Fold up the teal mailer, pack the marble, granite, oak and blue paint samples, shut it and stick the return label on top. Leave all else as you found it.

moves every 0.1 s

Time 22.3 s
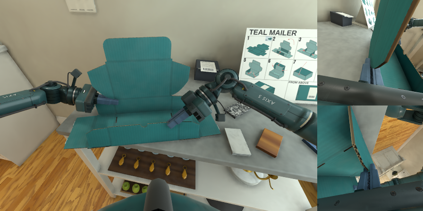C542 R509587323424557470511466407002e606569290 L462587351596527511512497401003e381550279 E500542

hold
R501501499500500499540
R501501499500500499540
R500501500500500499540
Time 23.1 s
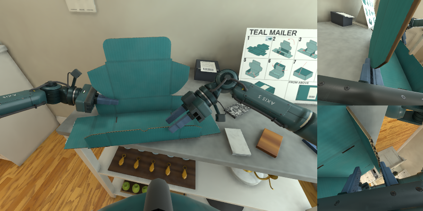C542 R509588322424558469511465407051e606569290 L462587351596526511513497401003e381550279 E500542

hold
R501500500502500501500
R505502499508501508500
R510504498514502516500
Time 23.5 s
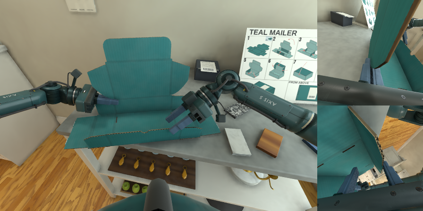C542 R509588322422556472512470405058e608570288 L462587351596526511512497401003e382550279 E500542

R514505497517503520500
R515504498517503519500
R520503502514502515500
R528502507509502510500
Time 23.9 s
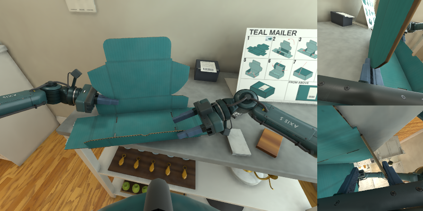C542 R516589322409538486513495401058e616576274 L462587351596526511513497401003e381550279 E500542

R539502511504502505500
R546502513501503502500
R541501518500505501500
R530501526500506500500
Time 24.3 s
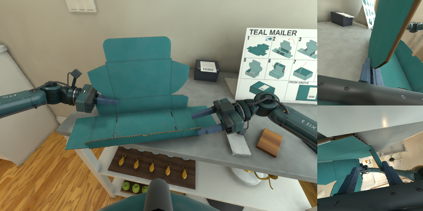C542 R532590327406534493508500400058e622574267 L462587351596526512513497401003e381550279 E500542

R512502539500508500500
R498501550500509500500
R490501555500509500500e477504534
R490501553500508499500
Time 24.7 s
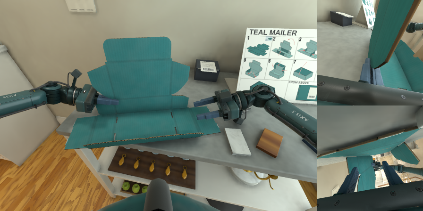C542 R534590346406534503496500400058e616575275 L462587351596526511512497401003e381550279 E500542

R493501534500506499500
R496500513
hold
hold
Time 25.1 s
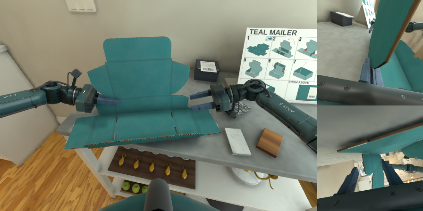C542 R532590355406534508491500400058e612575281 L462587351596526511512497401003e381550279 E500542

R484501495500499500500
R470502489
R474502475
R487500465
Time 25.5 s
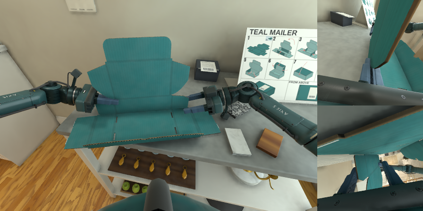C542 R524591350406534507492500400058e611576280 L462587351596526511512497401003e382550279 E500542

R484500463
R471499469
R459500483500500500500
R456500498500502500500
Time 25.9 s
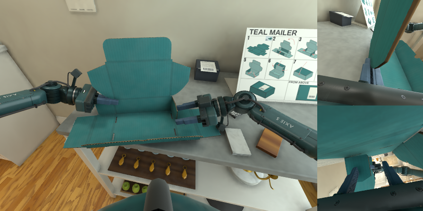C542 R514591338407535508491500400058e614577276 L462587351596526510511497401003e382550280 E500542

R458500513500503500500
R465500521500503500500
R479500517
R496500506
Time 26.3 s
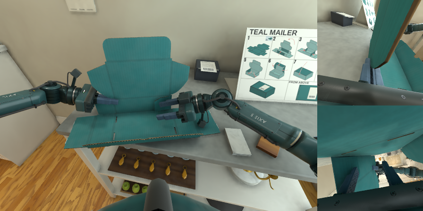C542 R500591344407535511488500401058e605579285 L462587351596526512513497401003e381550279 E500542

R518500492500498500500
R537500483500495500500
R550500484500491500500
R556499488500487500500
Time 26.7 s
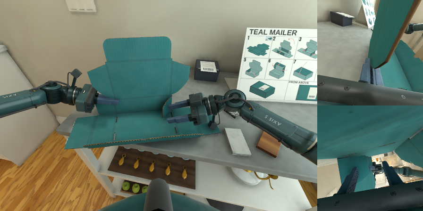C542 R512591339406535505494500400058e611578279 L462587351596526511512497401003e381550279 E500542

R557498491500486500500
R556498488500487500500
R546498477500491501500
R533498464499494501500
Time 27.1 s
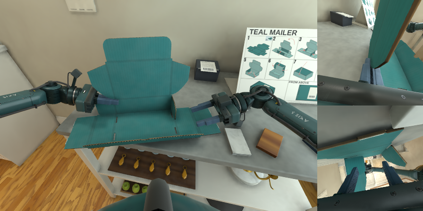C542 R534590333407534490510500401058e619574272 L462587351596526511512497401003e381550279 E500542

R521499452
R513500446e529474457
R507500443
R502501446500499500500
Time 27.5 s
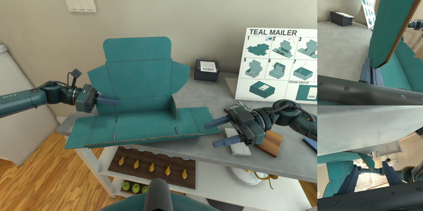C542 R540590312407534488513499401058e630565255 L462587351596526511512497401003e381550279 E500542

R488502458
R476502475
R475502503500500500500
R481501526
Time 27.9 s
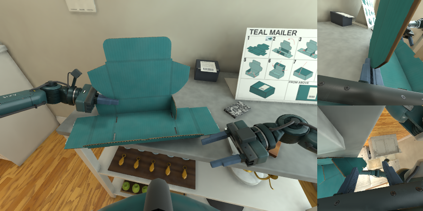C542 R533591302407534488513500401058e632563251 L462587351596526511512497401003e381550279 E500542

R483501537
R479500535
R469500525
R461500512
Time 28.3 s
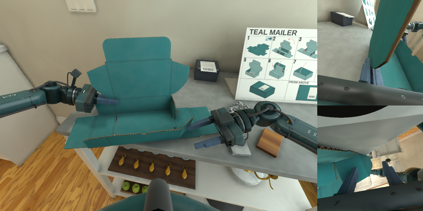C542 R524591315407534487513500401058e623573264 L462587351596526511512497401003e381550279 E500542

R458501496
R462500483
R472499471
R483499466
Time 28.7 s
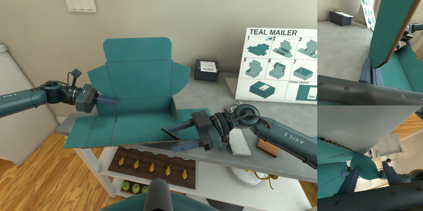C542 R509591309407535488513500401058e618578269 L462587350596526510511496401003e382550280 E500542

R492500475
R498500493
R502500517
R505499534
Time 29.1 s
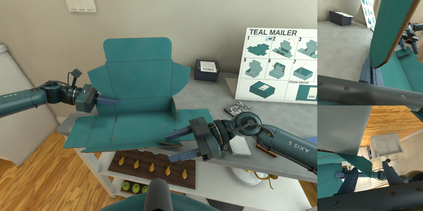C542 R507591306407535488513500401058e619578268 L462587351596527510511496401003e382550280 E500542

R509497541
R512496539
R510497534e492497515 L500500499
R507499528
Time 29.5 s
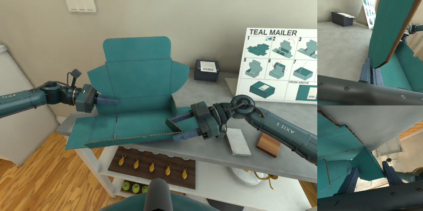C542 R511589321407534487513499401058e614578275 L462587351596526512513497401003e381550279 E500542

R513500516
R521499505
R526499499
R524499498
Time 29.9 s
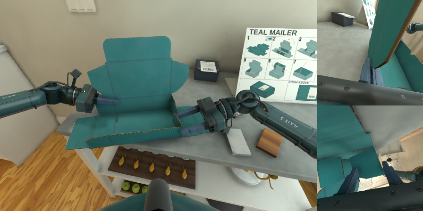C542 R518589325407534488513500401058e616576274 L462587351596526512513497401003e381550279 E500542

R515500499
R506499500
R501500500
hold
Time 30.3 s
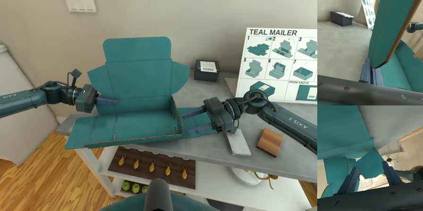C542 R523589325407534488513500401058e618575272 L462587351596526511512497401003e381550279 E500542

hold
R519497498500501500540
R539494497500503500540
R551492496500504500540 L499498500501500498500
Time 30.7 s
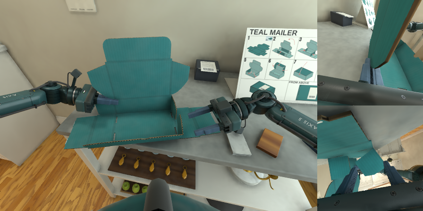C542 R530588325407535490511500401068e622573267 L462587351596526511512497401003e381550279 E500542

R549492496500504500540 L498497500501500496500
R549492496500504500533 L496497500501500494500
R549493496500504500500 L496496499501500494500
R547495496500504500500 L496496499501500495500
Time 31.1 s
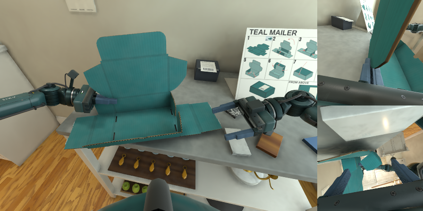C542 R551585323406534496505500400104e630564256 L461586351597520511512497401003e381551278 E500542

R540500496500503500500 L497496500501500494500
R520516497499503500500 L497496500502500494500
R499531498499504500500 L497496500502500494500
R481527498499504501500
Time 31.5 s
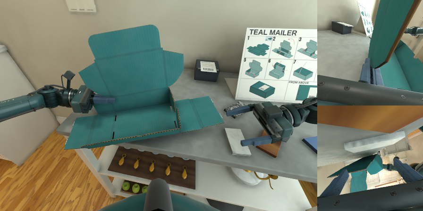C542 R560590322406534500499499400110e632561250 L459584350598513512512497401003e381553278 E500542

R472513497500503500500
R469504497500503500500e499502503
R469502497500503500500 L500500500
R472496502502505498500 L501501500500500501500
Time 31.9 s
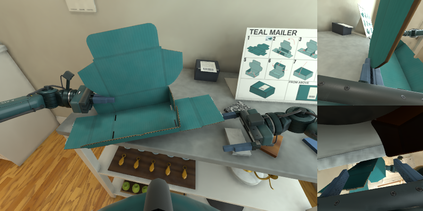C542 R548594321406534505495499400110e632563251 L459584350599512512512497401003e381553277 E500542

R475489506505507496500 L503503500500500503500
R475482505509507495500 L504504500500500504500
R474481502512507494500 L504504500500500505500
R472483500515506492500 L504504501500500505500
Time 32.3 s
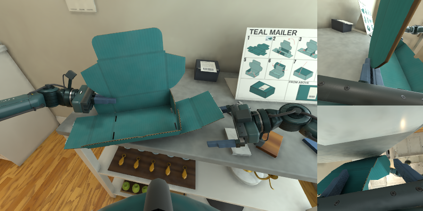C542 R537588322410539518486511402110e632561252 L460585350598517511512497401003e381552278 E500542

R470485499517505490500 L504505501500500506500
R468489499518503489500 L503505501500500506500
R468494499518502488500 L503504500500500506500
R469499499518500487500 L502503499502500504500
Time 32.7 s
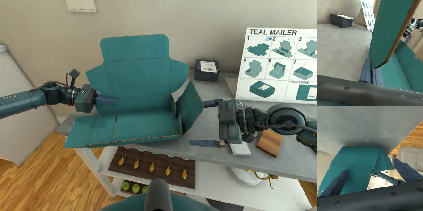C542 R525584321418546533484537408110e630561258 L462586351596525511512497401003e381550279 E500542

R471501502516500487500 L501502498503500502500
R480500510509501492500 L500500498504499501500
R489499517502502498500 L501500498504500501500
R495499521498502501500 L501500499504500500500
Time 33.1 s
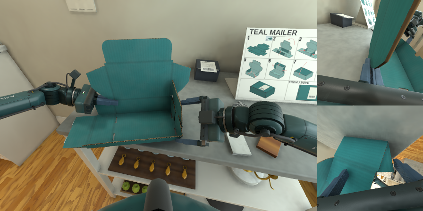C542 R516584325423550540488551415110e624568268 L462587350596526512512502401003e381550278 E500542

R494499520497501501500 L501500500502500500500
R486497513493500497500
R479498505489498492500
R476502501487494487500
